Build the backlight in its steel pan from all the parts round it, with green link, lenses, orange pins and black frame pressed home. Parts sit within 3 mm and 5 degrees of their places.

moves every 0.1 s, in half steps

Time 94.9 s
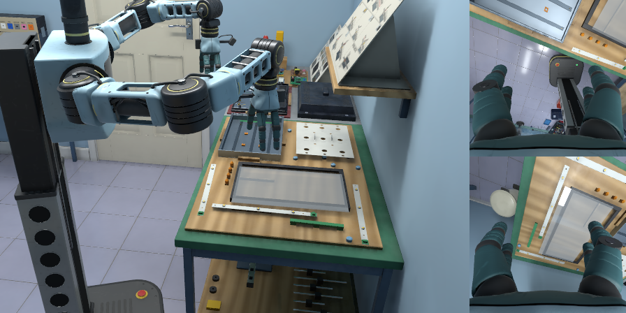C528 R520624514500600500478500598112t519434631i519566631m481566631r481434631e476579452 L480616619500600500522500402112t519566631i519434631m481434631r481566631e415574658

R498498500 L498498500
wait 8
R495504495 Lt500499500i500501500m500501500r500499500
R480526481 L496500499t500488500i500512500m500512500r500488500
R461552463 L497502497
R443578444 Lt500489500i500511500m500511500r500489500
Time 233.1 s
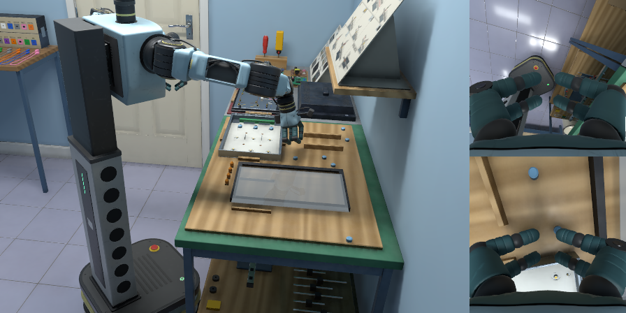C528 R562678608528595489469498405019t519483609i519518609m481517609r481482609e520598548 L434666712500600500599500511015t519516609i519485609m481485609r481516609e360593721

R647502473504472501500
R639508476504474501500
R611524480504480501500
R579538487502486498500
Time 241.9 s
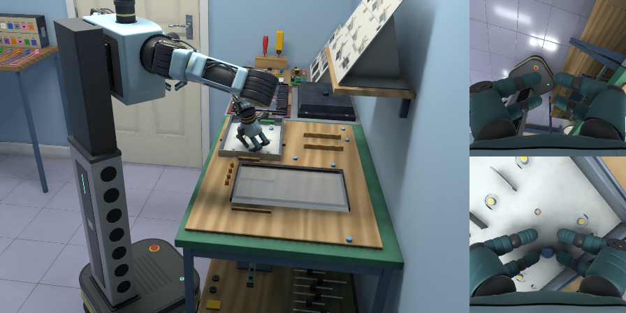C528 R522688617521596517560501420024t519479609i519520609m481520609r481480609e517601540 L434666712500600500599500511015t519516609i519485609m481485609r481516609e360593721

hold
hold
R500496500
R500494500
R505478497500502500500
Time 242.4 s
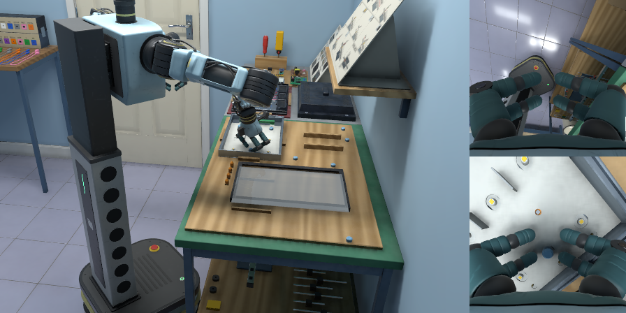C528 R522688617521596517560501420028t519478609i519522609m481522609r481478609e518601540 L434666712500600500599500511015t519516609i519485609m481485609r481516609e360593721

R510456494498504500500
R534444485498518502500
R570448471496536501500
R604466456495554503500
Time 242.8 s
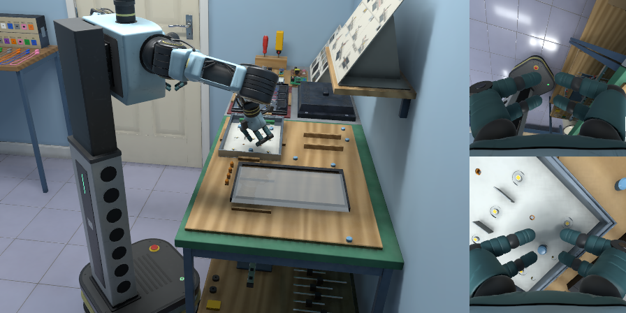C528 R527680615522596514553500415028t519478609i519522609m481522609r481478609e517598537 L434666712500600500599500511015t519516609i519485609m481485609r481516609e360593721

R624482448494564501500
R633492444494570499500e505488507
R633496444495572495500
R636496442495572493500
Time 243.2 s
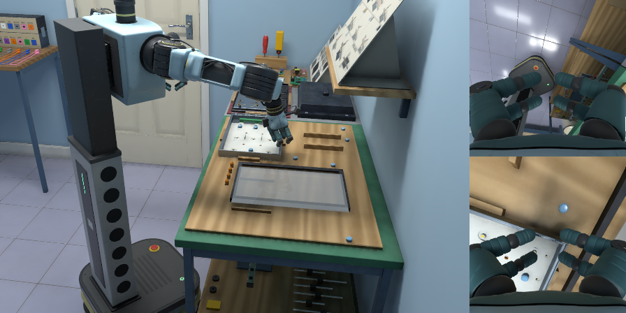C528 R549678606525597502517498402028t519478609i519522609m481522609r481478609e517596537 L434666712500600500599500511015t519516609i519485609m481485609r481516609e360593721

R636496442496572489500
R636498442497570487500
R635498444497570485500
R633500444498568483500
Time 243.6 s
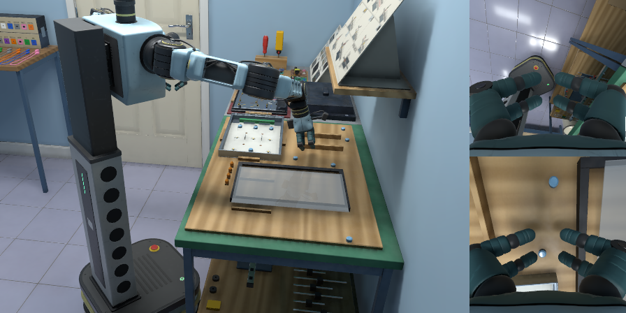C528 R572678597528595489476496403028t519478609i519522609m481522609r481478609e519597542 L434666712500600500599500511015t519516609i519485609m481485609r481516609e360593721

R631502445496568481500
R613514451498558481500
R584532463498544483500
R550538476499526487500
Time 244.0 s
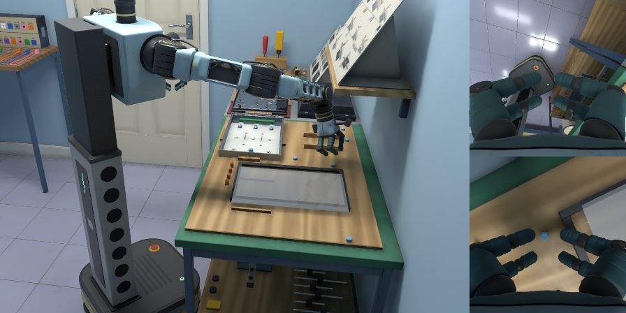C528 R592680589530593478444498417028t519478609i519522609m481522609r481478609e521601554 L434666712500600500599500511015t519516609i519485609m481485609r481516609e360593721

R523528489
R507512495499504496500
hold
hold
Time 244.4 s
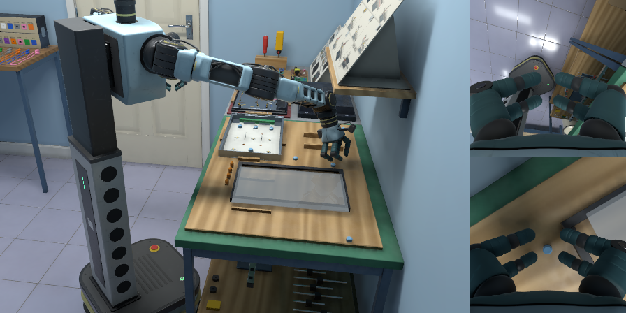C528 R596683587532592475439500421028t519478609i519522609m481522609r481478609e521604559 L434666712500600500599500511015t519516609i519485609m481485609r481516609e360593721

R498500500
R498502500t500505500i500495500m500495500r500505500
R498510500t500503499i500496498m500496498r500504498
R498518500500500498500t500504500i500496500m500496500r500504500
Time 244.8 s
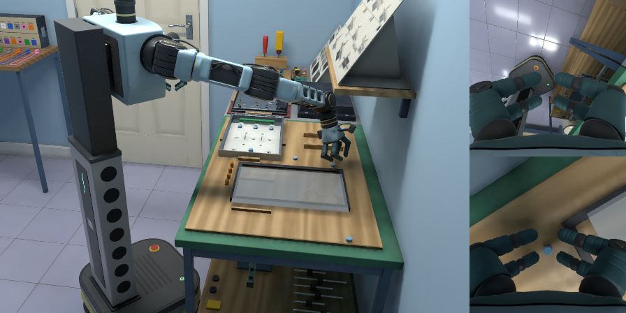C528 R596684587532592475439500421022t519481609i519519608m481519608r481481608e520604559 L434666712500600500599500511015t519516609i519485609m481485609r481516609e360593721

R498526500t500504498i500494497m500494497r500506497
R498528500t500500501i500500501m500500501r500500501
Rt500504498i500494497m500494497r500506497
R496510499t500499501i500501502m500501502r500499502
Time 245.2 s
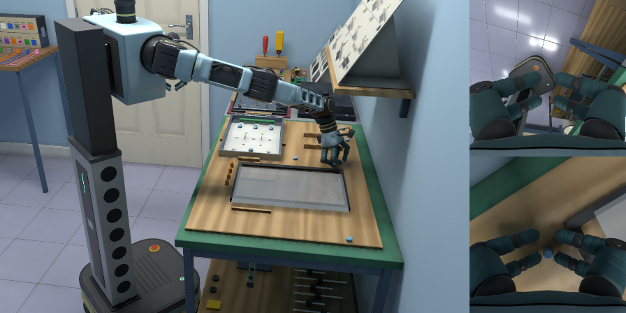C528 R596689587532591475439500421015t519484608i519515607m481516607r481484607e520606561 L434666712500600500599500511015t519516609i519485609m481485609r481516609e360593721

R496502499
hold
Ri500502501
hold
Rt500505500i500495500m500495500r500505500
R498502500
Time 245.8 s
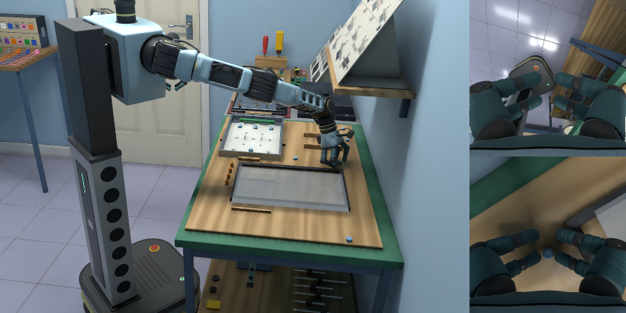C528 R596689587533591476439500421017t519483609i519517609m481517609r481483609e520607561 L434666712500600500599500511015t519516609i519485609m481485609r481516609e360593721

Rt500505500m500495500r500505500
Rt500505500i500495500m500495500r500505500
R498500498t500505500i500495500m500499500r500501500
Rt500505500i500495500
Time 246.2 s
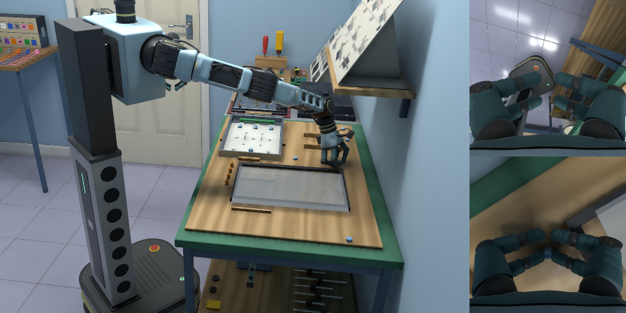C528 R596689588533591476439500421004t519490609i519510609m481512610r481488610e520607562 L434666712500600500599500511015t519516609i519485609m481485609r481516609e360593721

Rt500505500i500495500m500500499r500499499
Rt500501500i500499500m500499499r500501499
R498500500t500500499i500498498m500496498r500504498
Ri500499498
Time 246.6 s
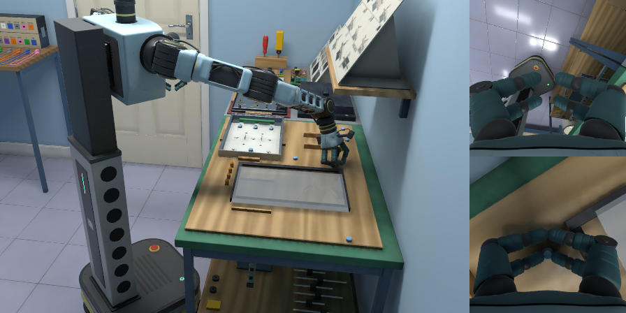C528 R596689587532591476439500421000t519493609i519507609m481512609r481488609e520607562 L434666712500600500599500511015t519516609i519485609m481485609r481516609e360593721

Rt500501498i500497497m500495497r500505497
Ri500498498m500496498r500504498
R498498498
R498494498t500500501i500500499m500498499r500503499
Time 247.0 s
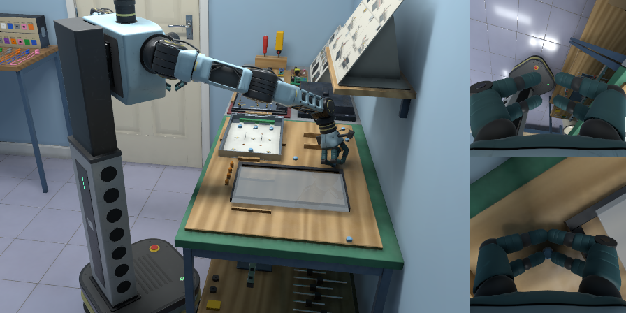C528 R596689588532591476439500421000t519493608i519506608m481511609r481488609e520607562 L434666712500600500599500511015t519516609i519485609m481485609r481516609e360593721

R498490498i500501500
R498486498i500501500
R496468501t500501499i500498499m500496498r500504498
R488444506500498500500t500503498i500495497m500493496r500507496
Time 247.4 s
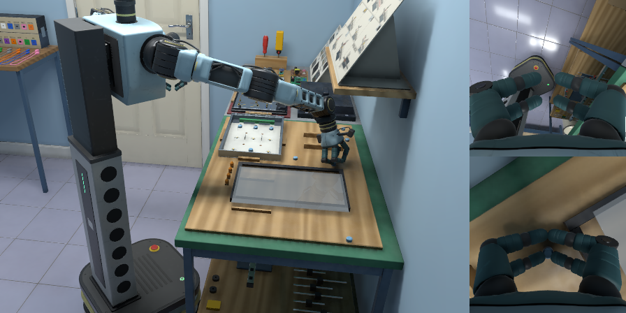C528 R596687588533591476439501421000t519493609i519508608m481512609r481489609e520606560 L434666712500600500599500511015t519516609i519485609m481485609r481516609e360593721

R467430528500492500500t500503497i500494496m500492495r500508495
R436436557500482502500t500502499i500496498m500494496r500506496
R407456586500474502500t500499500i500501500m500498498r500502498e502466472
R389476602502468502500e503476488
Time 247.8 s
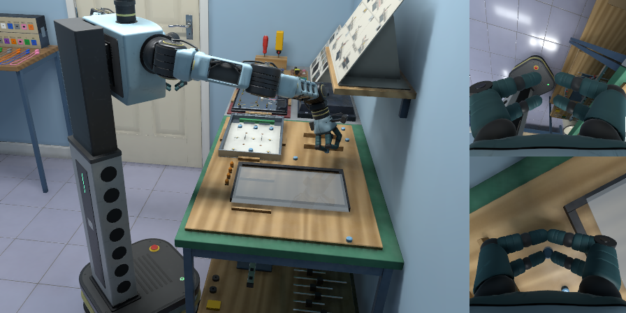C528 R587677595534591478446500416000t519493608i519506607m481512609r481489609e521599553 L434666712500600500599500511015t519516609i519485609m481485609r481516609e360593721

R380490608502466502500t500499500
R377498612502466502500
R376500614502466502500t500502499i500497498m500495497r500505497
R376500614500466502500t500504498i500494497m500492495r500508495
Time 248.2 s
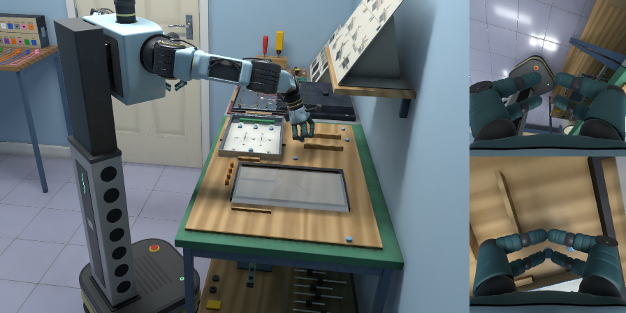C528 R568676614538591486463501407000t519492608i519507607m481512609r481489609e521598555 L434666712500600500599500511015t519516609i519485609m481485609r481516609e360593721

R376504614500466502500i500494497
R381510609500466500500t500502499i500497498m500494496r500506496
R400524590500472500500t500499501i500501501m500497499r500502499e497512569
R428544564500480500500e493520558
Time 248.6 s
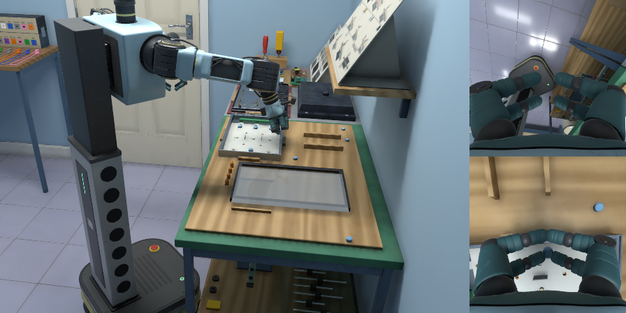C528 R548677632540591493482500402000t519493608i519506607m481512609r481489609e521600565 L434666712500600500599500511015t519516609i519485609m481485609r481516609e360593721

R459548536502488500500t500499500i500501500
R482534515502494500500
Rt500502498i500497497m500495496r500505496
R498502498t500504497i500494496m500492494r500508494
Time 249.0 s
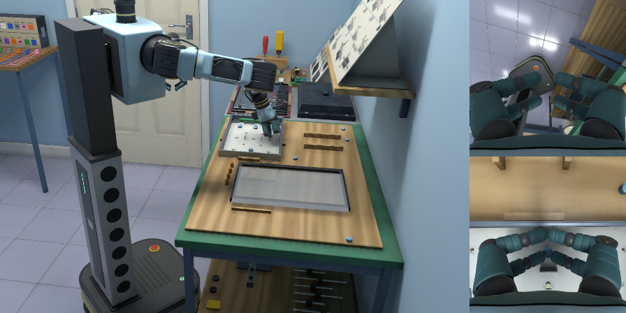C528 R543684637540591495487500401000t519492608i519507607m481511609r481489609e520602570 L434666712500600500599500511015t519516609i519485609m481485609r481516609e360593721

hold
Rt500502499i500497499m500494496r500506496
Rt500499501i500501501m500498498r500502499
R498504498
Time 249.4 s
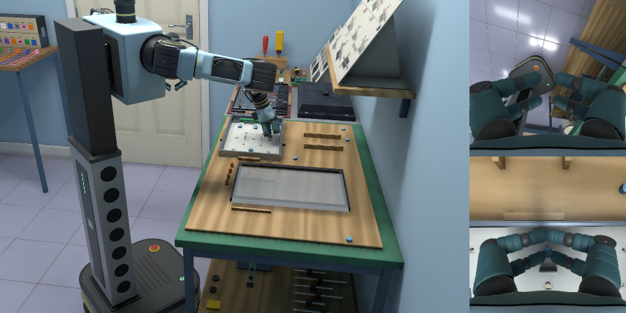C528 R543684637540591495487501401000t519493608i519506607m481511609r481489609e520602570 L434666712500600500599500511015t519516609i519485609m481485609r481516609e360593721

R496508499i500501500
R496510499
R496510499t500502498i500497498m500495496r500505496
R498510498t500504497i500494496m500492494r500508494
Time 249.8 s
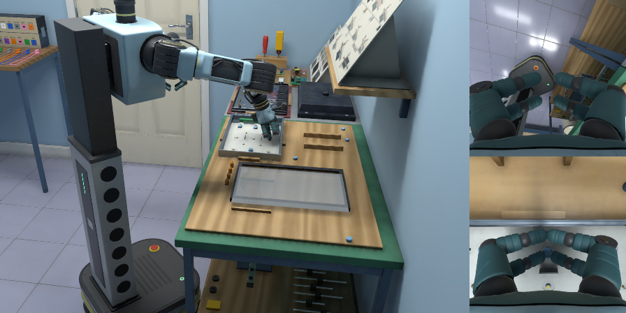C528 R543685637540591495487501401000t519493608i519506607m481511609r481489609e520603570 L434666712500600500599500511015t519516609i519485609m481485609r481516609e360593721

R498508498
R498506498t500501500i500499500m500496498r500504498
R498506498t500499501i500501501m500498499r500502499
Ri500502501
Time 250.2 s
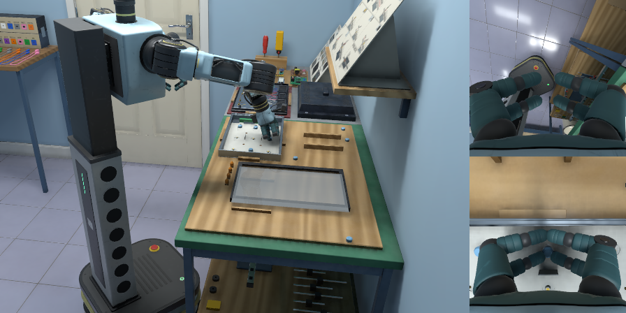C528 R542687637540591495487500401000t519493608i519506608m481511609r481489609e520604571 L434666712500600500599500511015t519516609i519485609m481485609r481516609e360593721

R500502498
hold
Rt500502499i500497498m500495497r500505497
Rt500504497i500494496m500492495r500508495
Ri500494496r500508494
Rt500502499i500497498m500494496r500506496
Rt500499501i500501501m500498499r500502499
R501500496
Rr500502498
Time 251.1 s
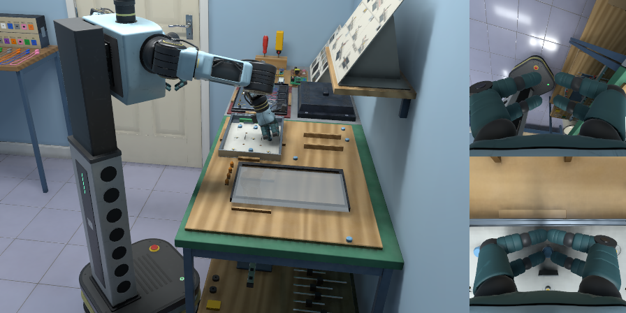C528 R542687637540591495487501401000t519493608i519507608m481511609r481489609e520604571 L434666712500600500599500511015t519516609i519485609m481485609r481516609e360593721

hold
Rt500502499i500497498m500495497r500505497
Rt500504497i500494496m500492495r500508495
hold
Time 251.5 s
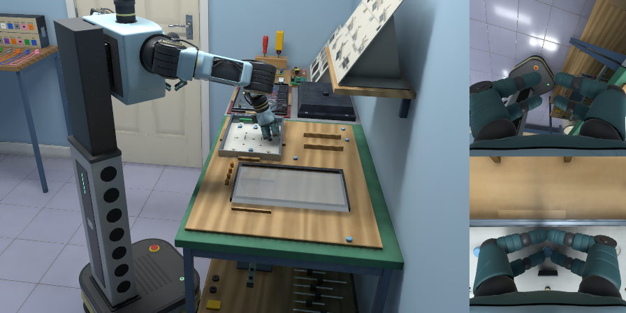C528 R543687637540591495487501401000t519493608i519506607m481511609r481489609e520604570 L434666712500600500599500511015t519516609i519485609m481485609r481516609e360593721

Rt500500499i500500499m500496498r500504498
R500506498t500499501i500501501m500498499r500502499
R500514498t500499500i500501500
R500522498
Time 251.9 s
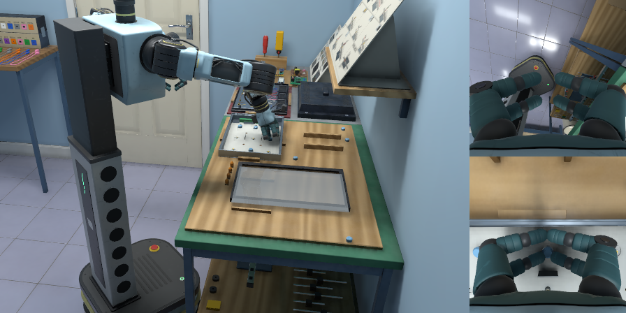C528 R543687637540591495487501401000t519492608i519506608m481511609r481488609e520604571 L434666712500600500599500511015t519516609i519485609m481485609r481516609e360593721

R500528498t500501499i500498499m500496498r500504498
R500530498t500502499
hold
R499518496t500501500i500501500m500497501r500502501
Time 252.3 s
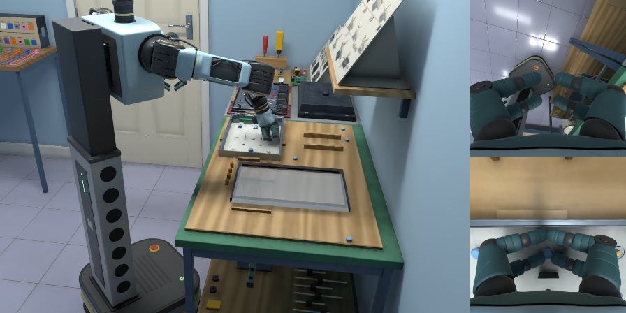C528 R543688637540592496487501401000t519493608i519506608m481512606r481489606e520605571 L434665712500600500599500511015t519516609i519485609m481485609r481516609e360593721

R499504496t500500501
R499496496t500499500
Rt500501499i500498499m500496501r500504501
Rm500496500r500504500
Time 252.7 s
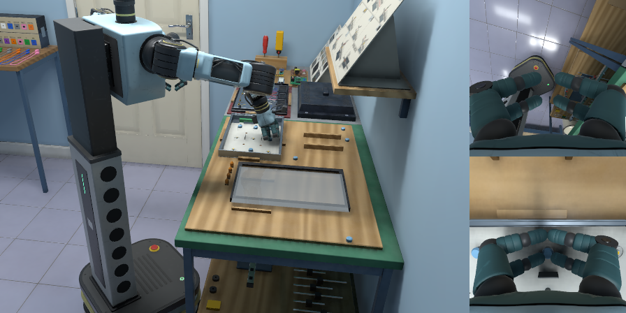C528 R543688637539592495487501401000t519492608i519507608m481511608r481488608e520604570 L434666712500600500599500511015t519516609i519485609m481485609r481516609e360593721

Rr500504499
R500500498
Rt500500501i500501500m500498499r500503499
Rt500499500r500502499
Rt500496501i500504501m500501500r500499500
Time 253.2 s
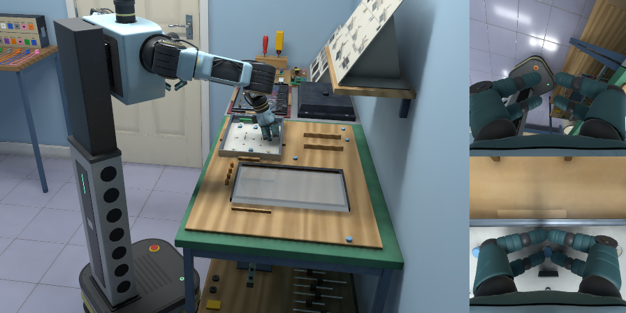C528 R543688637540592495487501401000t519492609i519507608m481511608r481488608e520604571 L434666712500600500599500511015t519516609i519485609m481485609r481516609e360593721

Rt500490500i500510501m500507500r500493500
Rt500486501i500514501m500511501r500490501
Ri500513501m500511501r500490501
Rm500507500
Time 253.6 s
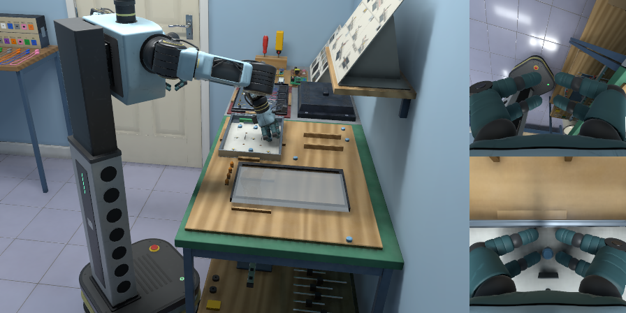C528 R543688637540591495487500401023t519480609i519519609m481520609r481481609e520604571 L434666712500600500599500511015t519516609i519485609m481485609r481516609e360593721

Ri500504500m500503500
hold
R498498498
R498496498
R499490496
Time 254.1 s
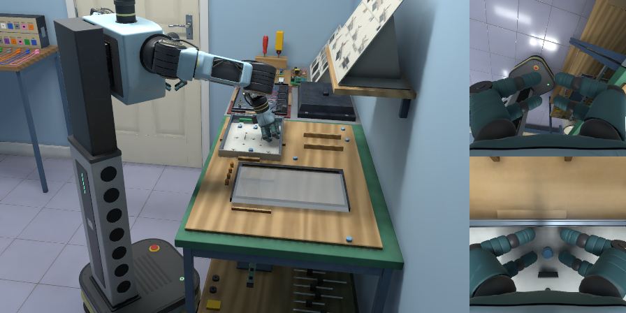C528 R543688637540591495487501401029t519478609i519523609m481523609r481477609e520604571 L434666712500600500599500511015t519516609i519485609m481485609r481516609e360593721

R505472487500500502500
R514456474501500504500
R533458444501500513500
R550472415502500519500
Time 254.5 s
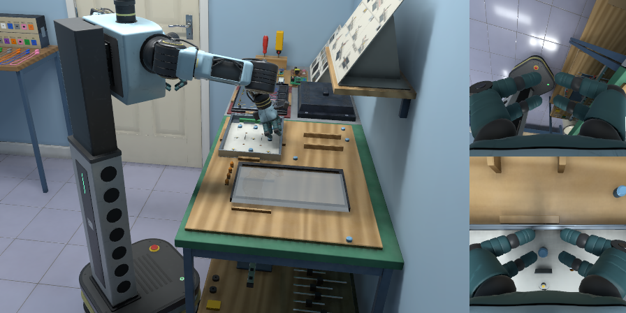C528 R545682634538592496487501401029t519478609i519523609m481523609r481477609e521601565 L434666712500600500599500511015t519516609i519485609m481485609r481516609e360593721

R565488392503502523500
R570498380503500525500
R570504378503500525500
R567506384503500525500
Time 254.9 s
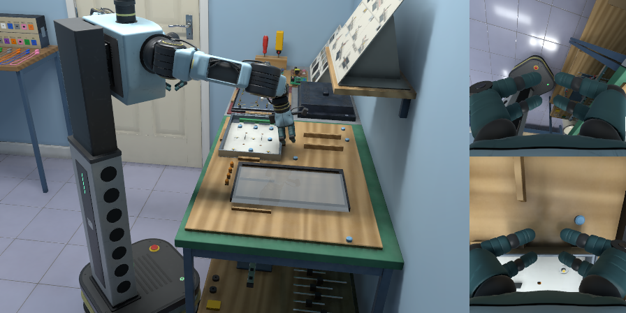C528 R556681615525597497487500401029t519478609i519523609m481523609r481477609e520599549 L434666712500600500599500511015t519516609i519485609m481485609r481516609e360593721

R556516404503500521500
R543524428503500515500
R524522458
hold
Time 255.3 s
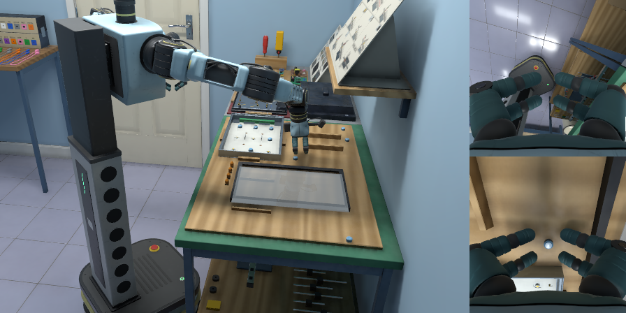C528 R564685602514599499487501401029t519478609i519523609m481523609r481477609e519599543 L434666712500600500599500511015t519516609i519485609m481485609r481516609e360593721

R501502494
hold
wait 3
R498498502500500502500
hold
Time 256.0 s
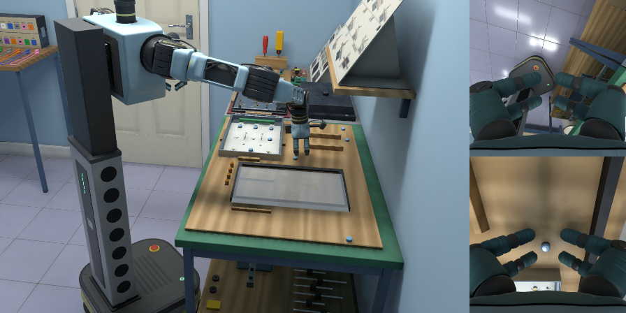C528 R564685601514599498487500401029t519478609i519523609m481523609r481477609e519599543 L434666712500600500599500511015t519516609i519485609m481485609r481516609e360593721

hold
hold
hold
R496510501500502498500t500505500i500495500m500495500r500505500
R493520503
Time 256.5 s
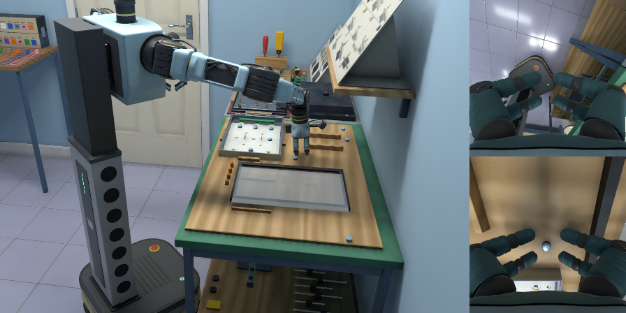C528 R564685601514599498487500401027t519478609i519522609m481522609r481478609e519599543 L434666712500600500599500511015t519516609i519485609m481485609r481516609e360593721

R493528503t500501500i500499500m500499500r500501500
R496528501t500504497i500495497m500495497r500506497e503506515
R498518500t500501500i500499500m500499500r500501500
Rt500501500
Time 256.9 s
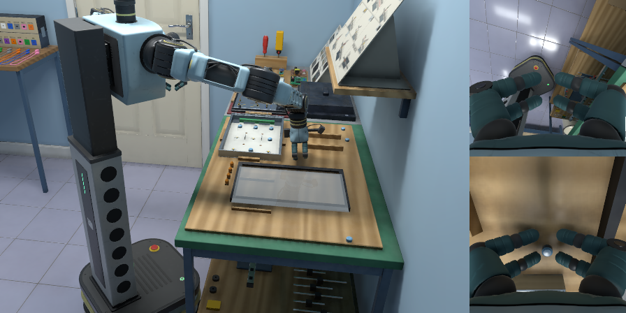C528 R564690602514599498486500401018t519483608i519517608m481517608r481483608e519601545 L434666712500600500599500511015t519516609i519485609m481485609r481516609e360593721

R498502500
Rm500500501
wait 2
R498500498t500505500i500495500m500495500r500505500
R498504498
